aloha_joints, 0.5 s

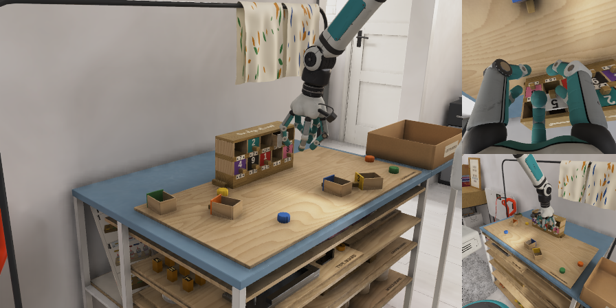R joints 18 35 103 0 30 -27, 615 -174 122, 18 -5 -98, 97 16 17, 49, tips 0 -35 146, 33 -11 146, 24 33 147, 12 -17 93, -39 -12 147. Torso joints 655. Base. Camera 83 1043 487, 51 -80 -30, -84 -54 1
[0.308, 0.618, 1.802, 0.008, 0.530, -0.466, 0.31, 0.000, -0.035, 0.146, 0.033, -0.011, 0.146, 0.024, 0.033, 0.147, 0.012, -0.017, 0.093, -0.039, -0.012, 0.147, 0.655, 0.000, 0.000, 0.000]

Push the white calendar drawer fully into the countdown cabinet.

[0.333, 0.656, 1.744, 0.028, 0.606, -0.432, 0.31, 0.000, -0.035, 0.146, 0.033, -0.011, 0.147, 0.024, 0.033, 0.147, 0.012, -0.017, 0.093, -0.039, -0.012, 0.147, 0.655, 0.000, 0.000, 0.000]
